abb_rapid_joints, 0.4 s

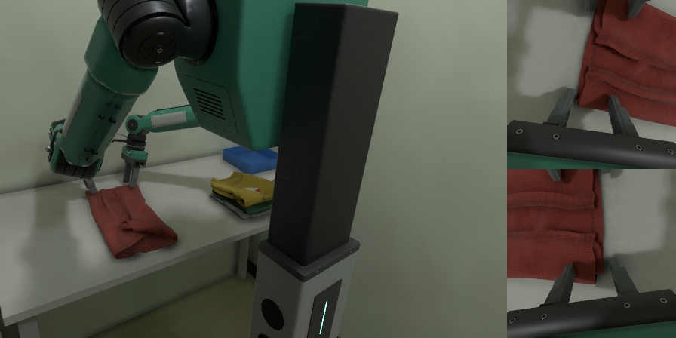R joints 51 -3 -63 37 60 -70 -56, 663 45 30, -8 25 -97, 100 -2 -9, 51. L joints 39 8 -24 50 35 -87 -82, 676 175 35, -10 -24 -97, -99 8 8, 49. Torso joints 810. Base. Camera -475 513 603, 67 -63 -38, -66 -75 9
T_ROB_R: MoveAbsJ [51.3,-3.4,-63.3,36.8,59.9,-69.8,-55.5], vmax, fine, tool0;
T_ROB_R: g_MoveTo 50.9;
T_ROB_L: MoveAbsJ [38.6,7.9,-23.6,50.4,35.1,-87.4,-82.2], vmax, fine, tool0;
T_ROB_L: g_MoveTo 49.3;
Set_torso [809.8];
Set_base [0.0,0.0,0.0];

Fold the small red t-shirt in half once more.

T_ROB_R: MoveAbsJ [51.2,-4.1,-63.2,35.4,59.9,-69.2,-56.2], vmax, fine, tool0;
T_ROB_L: MoveAbsJ [38.6,7.6,-23.7,49.4,35.0,-86.6,-82.5], vmax, fine, tool0;
